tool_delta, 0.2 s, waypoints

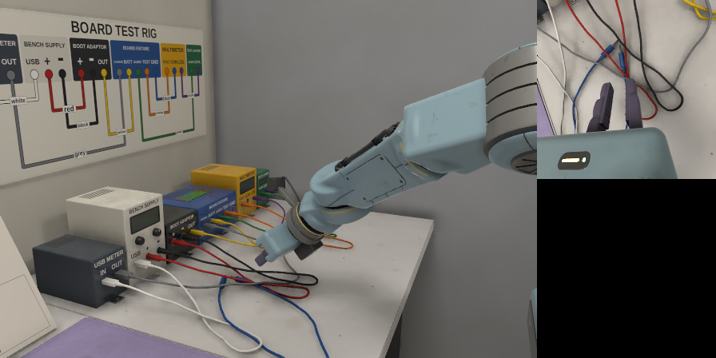R 4 323 756, -56 71 43, 61 -1 79, 19. Base. Camera 393, 0 24 97, 100 0 0

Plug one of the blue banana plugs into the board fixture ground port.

R516492519500500500482 B500500500
